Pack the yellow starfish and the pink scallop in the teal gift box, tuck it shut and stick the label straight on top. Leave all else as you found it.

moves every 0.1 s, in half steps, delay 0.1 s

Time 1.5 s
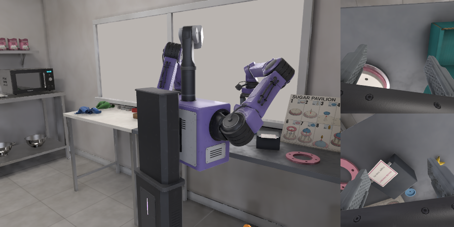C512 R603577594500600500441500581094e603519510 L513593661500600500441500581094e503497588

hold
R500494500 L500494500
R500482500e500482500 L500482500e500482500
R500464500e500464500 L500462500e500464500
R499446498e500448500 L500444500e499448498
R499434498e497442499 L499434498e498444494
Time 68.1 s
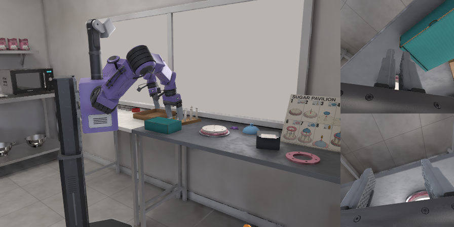C512 R503582587516598513437500578076e470504506 L479582666520598498508500600012e403512722

L500500500 B497500411
B498500412
B498500413
B498500415
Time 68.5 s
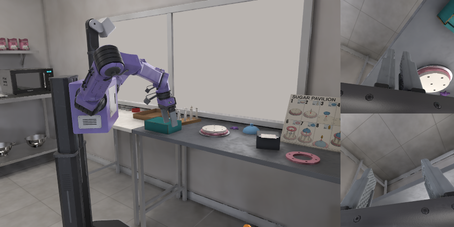C512 R496581559519598509459500591076e444504489 L493582641519598493533500594012e433511715

B497500417
B497500421
B498500425
B498500429
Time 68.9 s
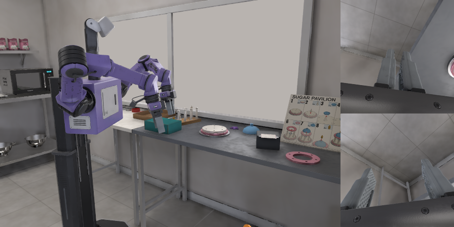C512 R483581535521598504481500598076e415504479 L500582616517598489554500584012e459511701

B498500435
B498500441
B498500447
R501498502 L499498503 B499500453
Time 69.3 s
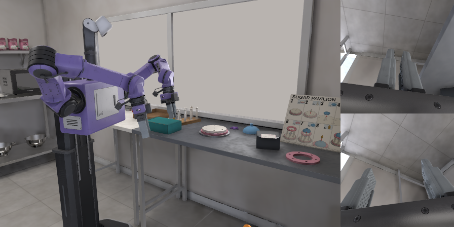C512 R470581519521598500499500600076e392504476 L501582595515598486569500573012e477511686

B499500461
R503500501 B499500469
B499500476
B499500484
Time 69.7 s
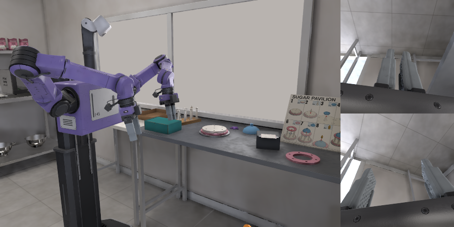C512 R461581510521598498510500599076e377504477 L499581583513598485576500565012e486511675

R501500502 L501500502 B500500492
B502500500
B508500506
B516500512
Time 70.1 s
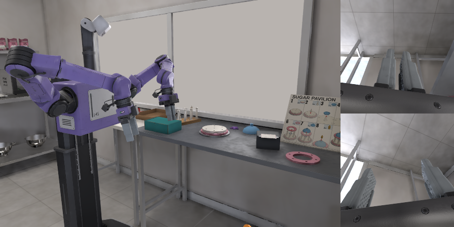C512 R459581509521598498512500599076e374504477 L499581581513598484578500563012e489512672

B525500518
B532501524
R506502498 L504502499 B539501529
B546501532
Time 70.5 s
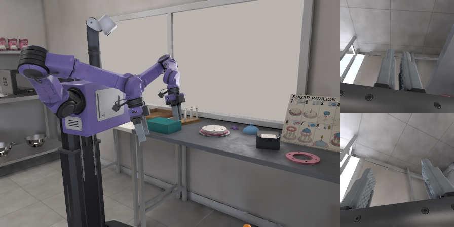C512 R473581508521598499507500600076e387504472 L509581582514598485574500567012e493512672

B552502535
L503502501 B558502541
B563503543
B567503544
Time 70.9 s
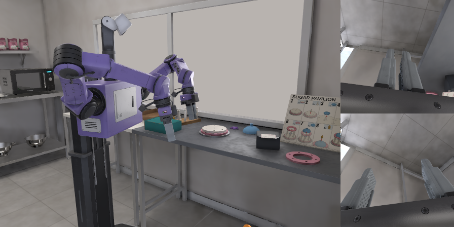C512 R502581507521598501496500600076e419504463 L529581584516598486567500575012e503512673

R503500501 B570503547
B572503548
R501500502 B574504551
B575504552
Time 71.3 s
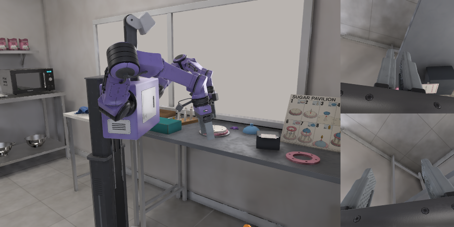C512 R539581510521598504482500598076e462504455 L556581591517598489556500583012e517512674

B575504550
B574504549
B573504549
B570503546
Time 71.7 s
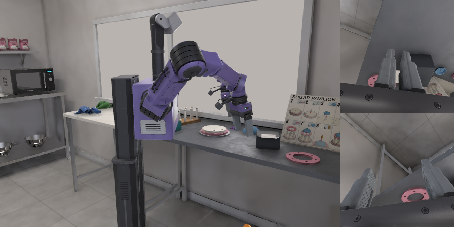C512 R579582520520598507468500595076e510504454 L583582602519598491542500591012e531512679

B567503543
B562503542
B558503540
B552502534
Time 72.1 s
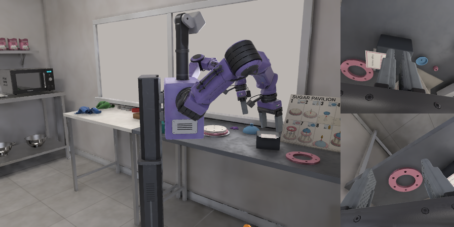C512 R611582533518598510456500590076e553504459 L605582615519598494530500595012e544512685

B546502529
L497498499 B539501525
B532501521
R496498499 B524501516
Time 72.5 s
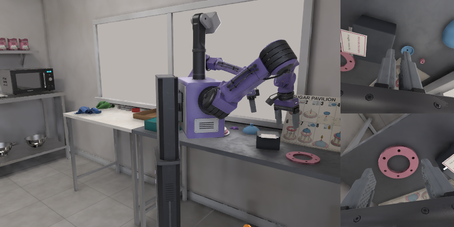C512 R632582544518598511448500586076e582504465 L619582625520598495522500598012e553512689

R495498497 L497498499 B516501512
B508501506
hold
hold
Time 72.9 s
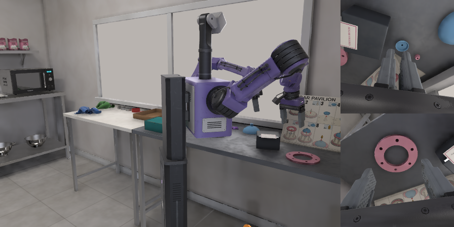C512 R638582547517598511446500584076e593504468 L623582628520598496520500598012e556512691

hold
L500500500
hold
hold
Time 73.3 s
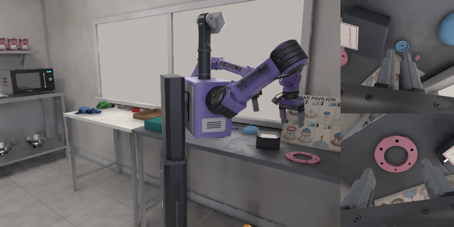C512 R638581547517598511446500584076e593504468 L623581628520598496519500598012e556512691

hold
R499502503501500504464
R500510515510500520500
R501522531520498538500
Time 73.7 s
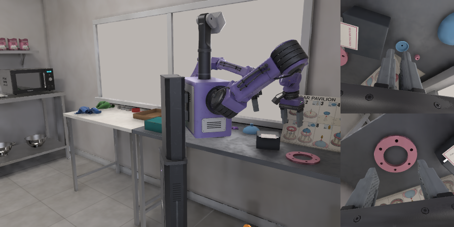C512 R638582547516598512446499584049e593504468 L622581628520598496519500598012e556512691

R501532544528498556500
R501536550534498567500
R502534554537498572500e575576525
R503532556537498572500e575584531
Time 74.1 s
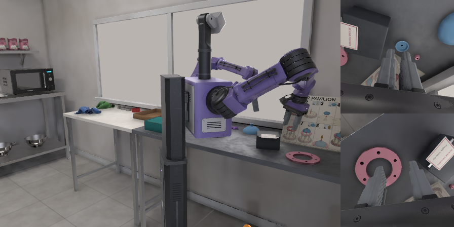C512 R638587554485595526450470581040e601510471 L622581628520598496519500598012e556512691

R503530556537498572500
R504528553537498572500
R504526553539498572500
R506524553539498572500
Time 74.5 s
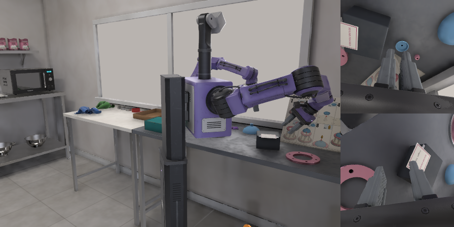C512 R638592563448573543470436571040e614524478 L622581628520598496519500598012e556512691

R506522553537500572500
R507522550537500570500
R502530547532500561500
R495538544525500547500
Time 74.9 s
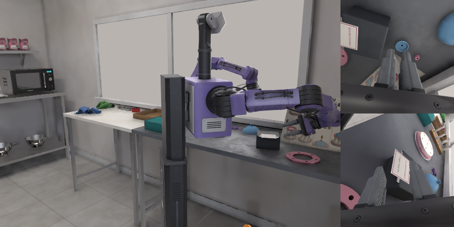C512 R639596572424536554500417555040e622541489 L623581628520598496519500598012e556512691

R484544536515500529500
R479542527
R482530516
hold
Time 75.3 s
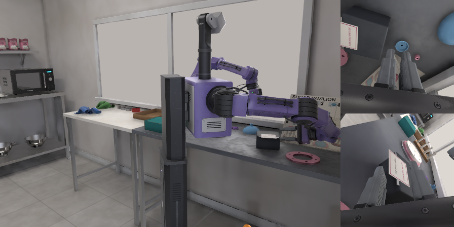C512 R637603578419517556515413548040e624555498 L623581628520598496519500598012e556512691

R496506501500500500500
hold
hold
hold
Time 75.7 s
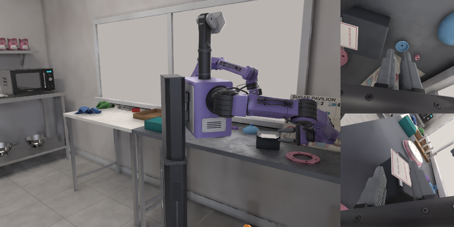C512 R636604578419517556515413548040e624556498 L622581628520598496519500598012e556512691

R483504507
R467506517
R455508525
R455508529e496500489
R457508530
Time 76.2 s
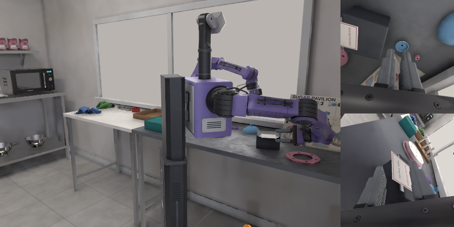C512 R632605580419517556515413548040e624555497 L623581628520598496519500598012e556512691

R462508527
R474506519
hold
hold
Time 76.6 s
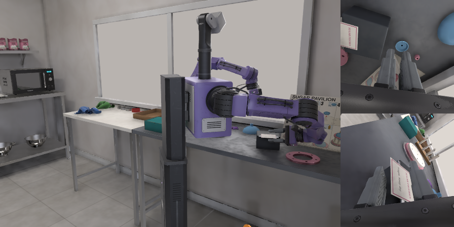C512 R626606585419517556515413548040e624556497 L623581628520598496519500598012e556512691

hold
hold
R499500498500500500460
hold
hold
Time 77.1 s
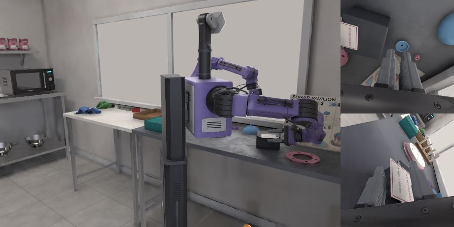C512 R625606585419517556515413548035e624556497 L623581628520598496519500598012e556512691

R500500500
hold
hold
hold
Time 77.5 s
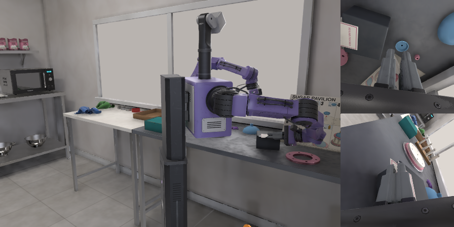C512 R625606585419517557515413547004e624556497 L623581628520598496519500598012e556512691

hold
R499504496
R498506494
R497510490
R495510485
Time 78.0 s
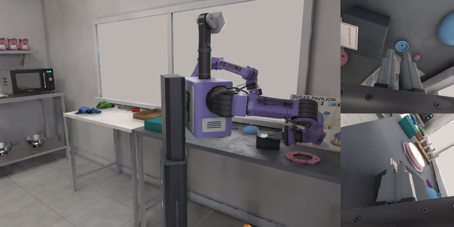C512 R625607585420517557515413547004e624556496 L623581628520598496519500598012e556512691

R494510481
R493508477
R493508477
hold
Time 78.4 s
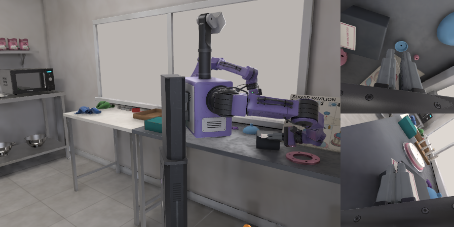C512 R625607584420516557516413546004e624556495 L623582629520598496519500598012e556512691

R499504490
hold
hold
hold
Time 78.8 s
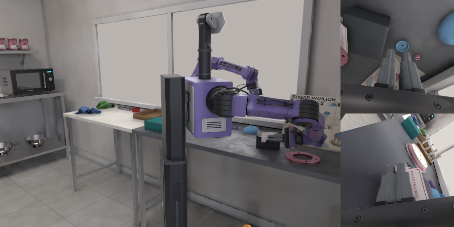C512 R624608582419517556515413548004e623556494 L623581628520598496519500598012e556512691

hold
hold
R499500498
hold
